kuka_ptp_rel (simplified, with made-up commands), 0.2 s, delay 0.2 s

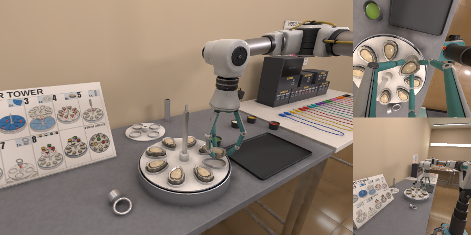R joints 98 36 -99 106 -88 84 102, 457 -62 922, 0 0 -100, -85 53 0, 44, tips 0 -30 199, 23 14 199, -25 13 199. Torso joints 341. Base. Camera 185 405 1253, 65 -65 -38, -70 -71 1

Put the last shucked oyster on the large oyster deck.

PTP_REL {A1 -0.62, A2 0.12, A3 -0.41, A4 0.29, A5 -1.04, A6 -0.70, A7 0.03}
GRIP(29.0)
